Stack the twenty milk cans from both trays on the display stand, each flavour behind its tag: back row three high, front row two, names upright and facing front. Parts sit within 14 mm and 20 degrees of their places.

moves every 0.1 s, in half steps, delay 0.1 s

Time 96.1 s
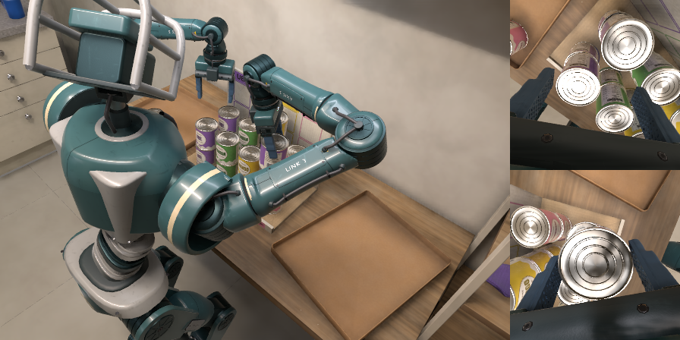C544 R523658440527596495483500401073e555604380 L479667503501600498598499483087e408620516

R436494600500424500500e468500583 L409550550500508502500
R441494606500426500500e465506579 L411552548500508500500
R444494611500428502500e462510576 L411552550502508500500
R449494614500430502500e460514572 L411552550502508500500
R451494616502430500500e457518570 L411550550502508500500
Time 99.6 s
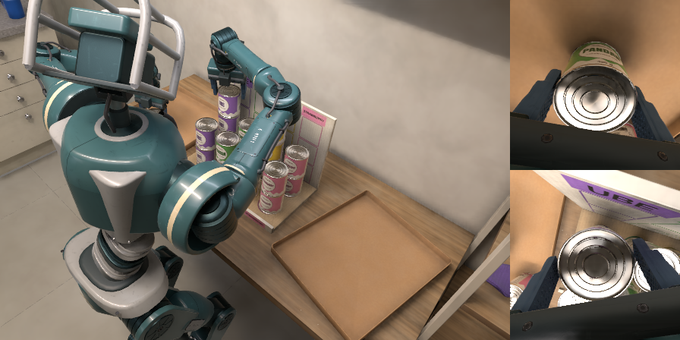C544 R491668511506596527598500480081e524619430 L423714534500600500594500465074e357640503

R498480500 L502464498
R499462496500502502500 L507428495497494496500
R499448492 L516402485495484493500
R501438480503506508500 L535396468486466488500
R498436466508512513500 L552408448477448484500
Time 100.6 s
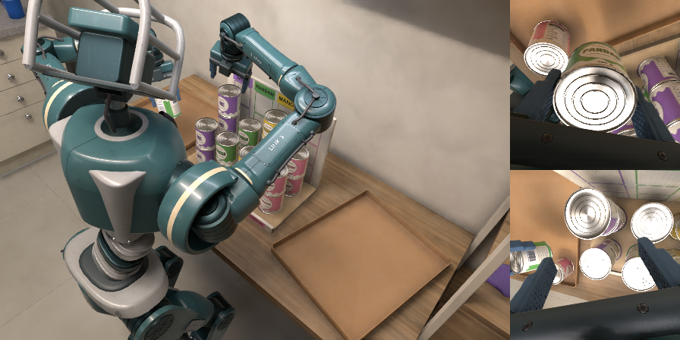C544 R491647493489591539588527461092e540612415 L442680516527593475592482534074e357637503

R505486422512526545500 L568436434448438493500e509490505
R507486424510526549500 L568436434445440497500e511488506
R510486427509524553500 L570436433441442500500e512490508
R513486433509522553500 L570438433438446503500e514494510
R516482438508520556500 L568438434434450505500e516496511
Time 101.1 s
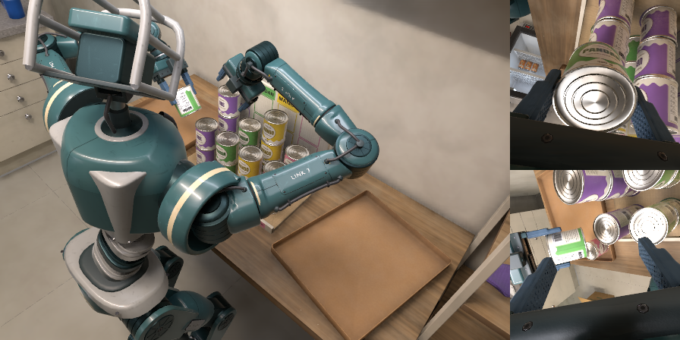C544 R493642473463576554556564448092e558622391 L460664498550573454559509580074e360635505

R518482442506518556500 L566440436432454508500e522492512
R523482445506514558500 L566440436430458508500
R526480451506512558500 L568440436427462511500
R529478454506510558500 L566442436425466513500
R530476460506506560500 L564442438423470515500
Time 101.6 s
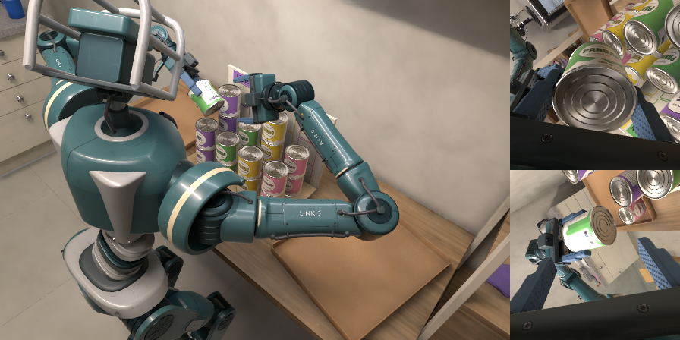C544 R500637459440547565509584447092e566638364 L477648481566543439525564573074e366633509

R532476464506502560500 L564440438423476515500
R535478468506500558500 L564440438422482516500
R536480473507500552500 L561442441424486517500
R531482482505498542500 L551452453436492515500
R525486490503498532500 L539464465451496510500
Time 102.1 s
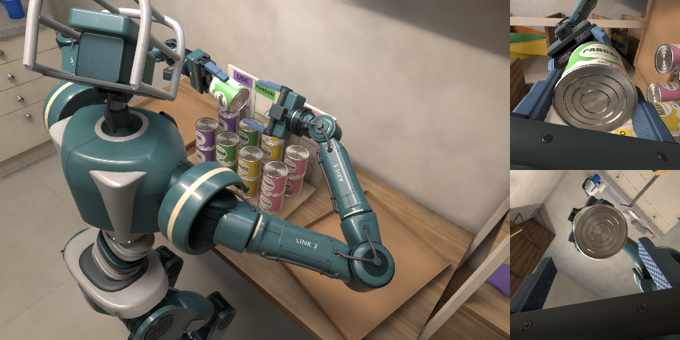C544 R509631450427509568465580452092e562652344 L494633465574509433503598517074e378633514

R511492494503498518500 L521480482470498505500
Re499498494
Le500496500
Re500498502
hold
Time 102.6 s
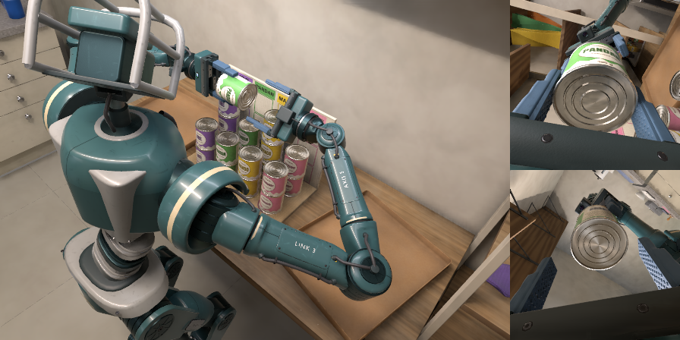C544 R512630449426500567457577453092e561654341 L497630462574500433500600500074e384635516

hold
hold
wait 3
R498500498
hold
hold
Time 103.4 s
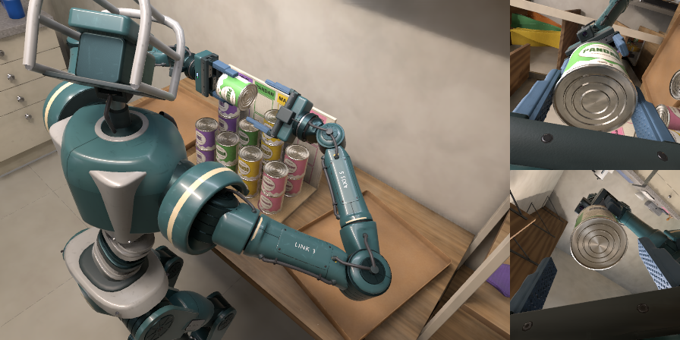C544 R511630449426500567457577452092e561655342 L497630462574500433500600500074e384635516

hold
R481500509
R465500520
R458500528 L500498500
R462502529
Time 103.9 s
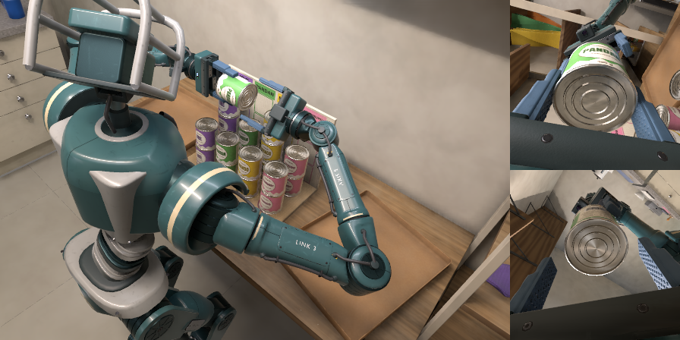C544 R507630452426500567457577452092e561655344 L497630462574500433500600500074e384635516

R473502523
R482500515500500500460
R491500508500500500460
R498500502500500500460
R500500500500500500460
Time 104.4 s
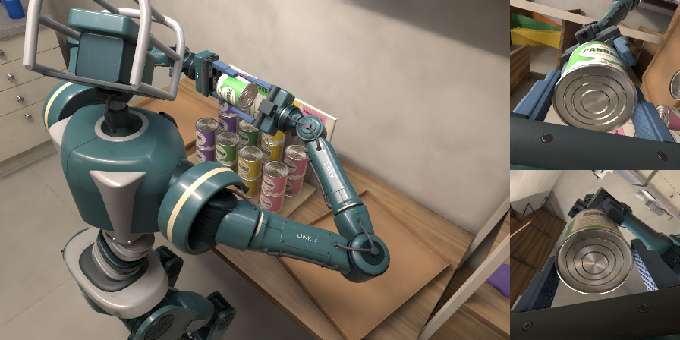C544 R501630457426500567457577452074e563655352 L497630462574500433500600500074e384635516

R500500500500500500490
R500500500500500500490
R500500500500500500490 L500498500500500500514
hold
hold
hold
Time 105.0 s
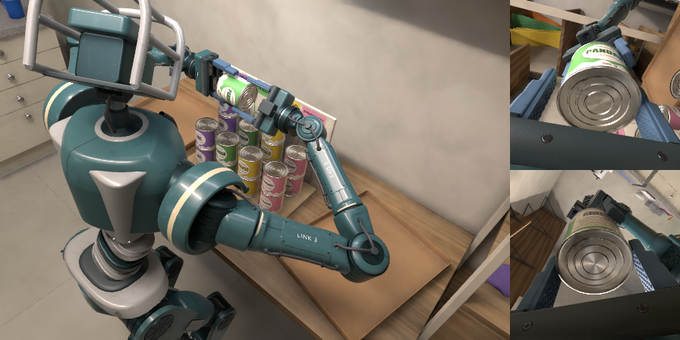C544 R501631457425500567457576452073e563655352 L498630462574500433500600500086e384635516

R502496498500500500500 L496502501
R509496492 L486500511
R514498489498500498500 L472502525
R516502499492500491500 L451508543499500504500
R513506514485500482500 L435520556500498514500
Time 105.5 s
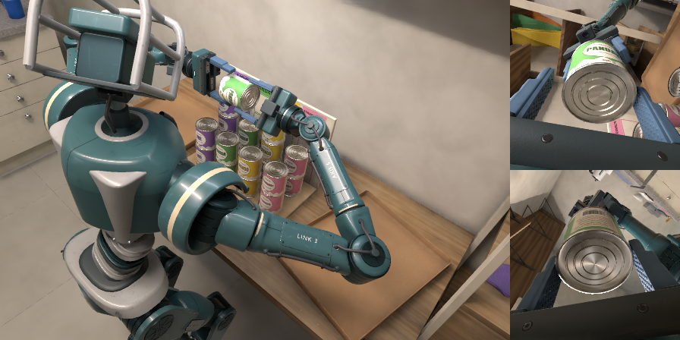C544 R503630455426502567458576451073e563655350 L495630464574500433500600500088e380636515

R505510532477500472500 L426550553504496538500
R502514544469500463500e515424564 L426580541507496562500
R503516554462502458500 L425598535509490576500
R506516558460502456500 L421604538512484579500
R506514556460502454500 L420604540514478579500
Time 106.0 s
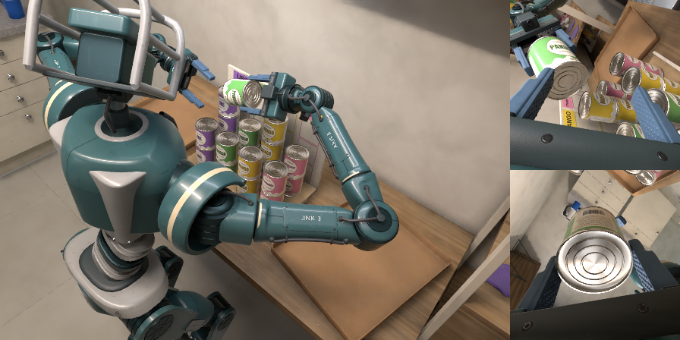C544 R504634464431539561480571432073e566639363 L476645476571531437462592502088e362634507

R507514554460502454500 L418604543513474577500
R507512554462500454500 L416602545517468574500
R507512554462500454500 L416600545520466572500
R507508554460500454500 L414598543524462569500
R509506551460500454500e413430606 L414596543527458564500
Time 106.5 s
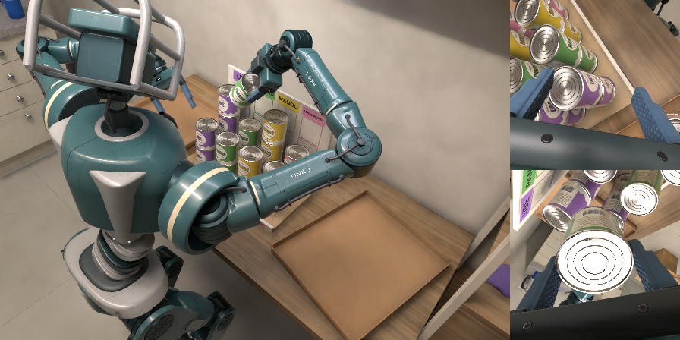C544 R506639479458583537505543410073e557617392 L454672487546579459412548493088e354635501

R509506551462500456500e402442602 L414594545531456562500
R508504547465500459500e395460597 L416590545532456557500
R506502537470498467500e404478579 L429574537530462546500
R504500526478498475500 L446554528526472532500
R502498514 L470528515517484517500
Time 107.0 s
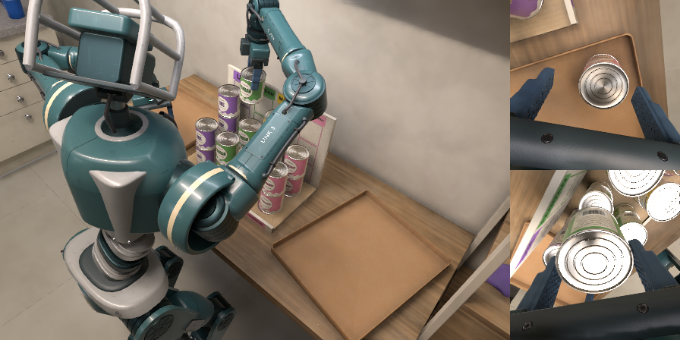C544 R508641491494600505514506401073e532604418 L433696498508599493407504463088e353637500

R501500504497500496500
hold
hold
R498524500499500506500 L500516500500484500500
R498554498498500511500 L500536500500470500500
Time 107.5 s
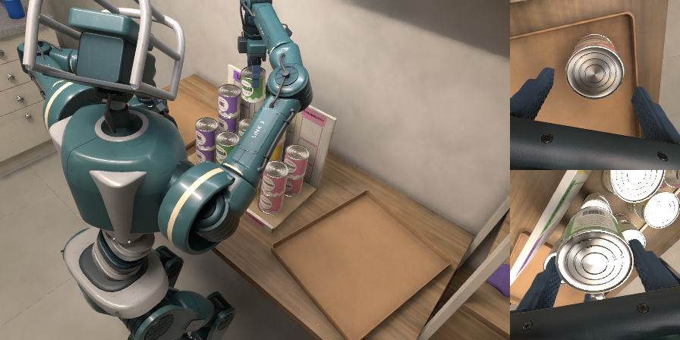C544 R508642493500600500515500401073e526604422 L429699500500600500410500456088e354638501

R500582498498500511500 L500556500500476500500
R500594500499500506500e522526498 L500566500500488500500e514498512
R498584500e522536498 L500554500e514498512
R500564498 L500530500500500500460
R500542498 L500514498500500500460
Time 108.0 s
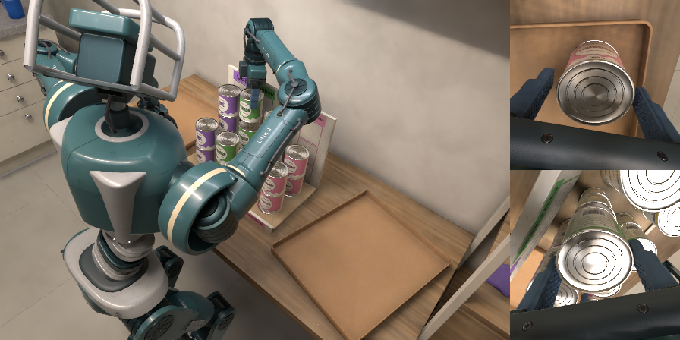C544 R508662493494600499515500401073e533613421 L429713501500600500418500442088e357638503

R500524498 L500506500500500500460
R500508500 L500502500500500500460
R500504500500500500514 L500498500500500500490
R500504500500500500508 L500486500500500500490
R500500500 L500466500500502498490
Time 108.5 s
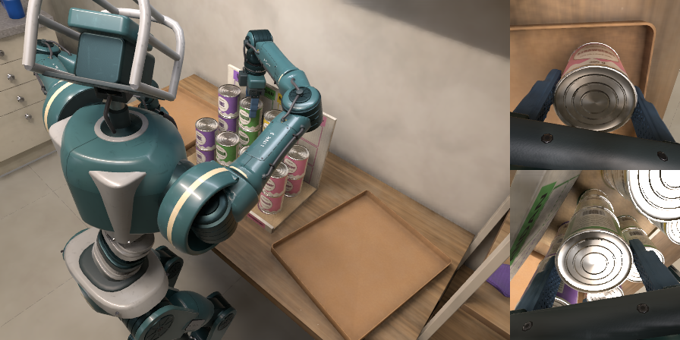C544 R508668493494600499515500401079e535617421 L429714500500600500418500442073e357638503

R500488498 L505430495497504496500
R500472498 L512400488492510491500
R500450498502500502500 L531390470484522478500
R499434494505500505500 L549394453476534466500
R501426480515500516500 L561404441472544456500
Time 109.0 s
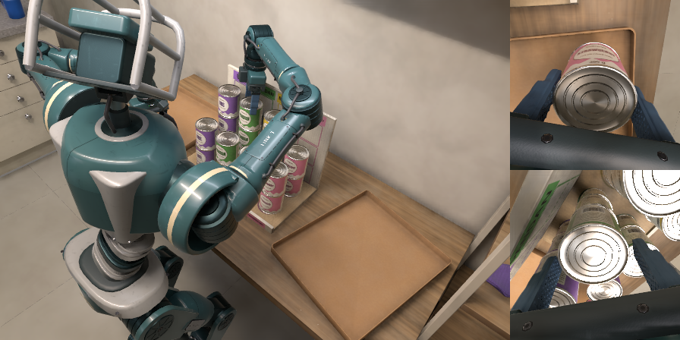C544 R508663493493600499515500401081e534614421 L432696497508599494414503449073e353637500

R500428464525500528500 L571410439473546450500
R501442449537500538500 L579412438476546443500
R500458441542500545511 L583412441477544439500
R499470435545500549500 L586412445481540436500
R499474435545500551500 L587412449485536436500e523480516
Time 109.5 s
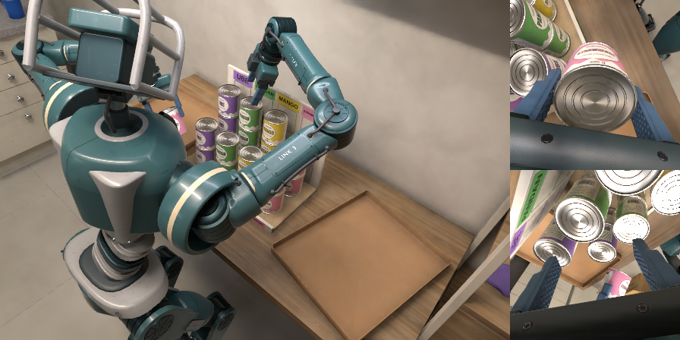C544 R508646483468591524511529405084e552615401 L450672482542583463409538483073e353636500

R501474435547502551500 L589412450486532433500
R503472433547502551500 L594412455488528431500
R503470433545500551500e522582366 L596414457492524428500
R505468432545500551500 L597414461494518428500
R505468432545500549500 L597414465494514428500
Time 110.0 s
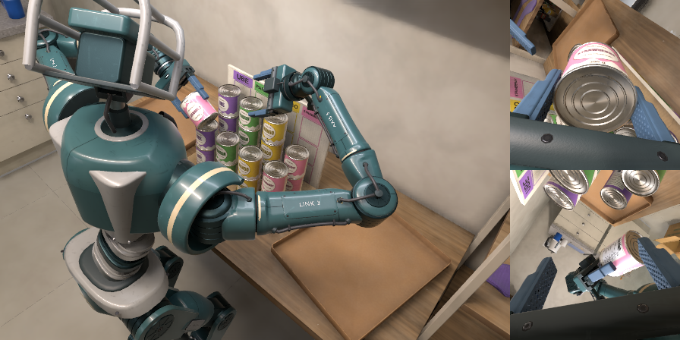C544 R509638465435551557487566426092e565635366 L474650469567544440445583500073e363631507

R507468434543500547500 L596418469494510430500
R507474448533500539500 L581432478496504442500
R506482462523500528500 L560448486496500456500
R501490480513500516500 L534470494498500474500
hold
